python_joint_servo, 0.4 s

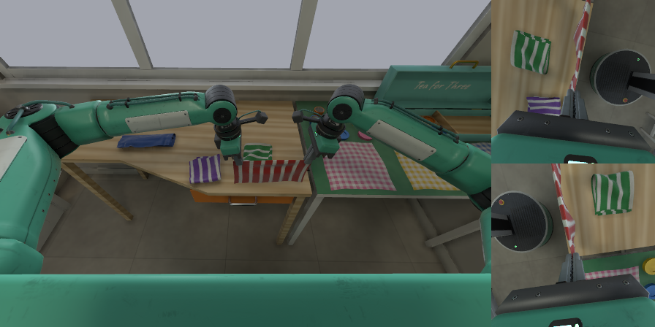R joints 61 48 -62 114 80 -94 -30, 522 -200 912, 0 17 -99, 100 0 0, 2. L joints 81 28 -87 108 83 -81 -10, 517 20 914, 1 -18 -98, -100 0 -1, 3. Torso joints 611. Base. Head 0 52. Camera 131 -1 1395, 61 0 -79, 0 -100 0
right.servo_j([1.068, 0.846, -1.085, 1.997, 1.392, -1.638, -0.515])
right.gripper.move(0.002)
left.servo_j([1.410, 0.484, -1.515, 1.891, 1.449, -1.420, -0.168])
left.gripper.move(0.003)
torso.move(0.611)
base.move(0.000, 0.000, 0.000)
head.move(-0.002, 0.907)

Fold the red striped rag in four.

right.servo_j([1.024, 0.894, -1.087, 2.116, 1.380, -1.620, -0.456])
right.gripper.move(0.001)
left.servo_j([1.391, 0.507, -1.530, 2.007, 1.421, -1.418, -0.073])
left.gripper.move(0.004)
